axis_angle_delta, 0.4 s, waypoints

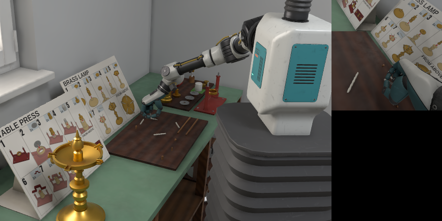R 300 -620 50, -2 10 -99, 100 1 -2, 0, tips 18 38 105, 19 54 107, 7 44 66, -10 40 58, -22 41 53. Base. Camera 448 996 834, -12 -90 -41, -99 11 5

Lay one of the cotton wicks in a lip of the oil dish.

position: 3.9 4.3 6.6; rotation: -0.05 0.02 1.00 7.0; thumb: 0.1 0.3 -0.1; index: 0.0 -0.2 -0.1; middle: 0.0 0.0 0.0; ring: 0.0 0.1 -0.1; little: 0.0 0.0 0.0
base: 0.0 0.0 0.0
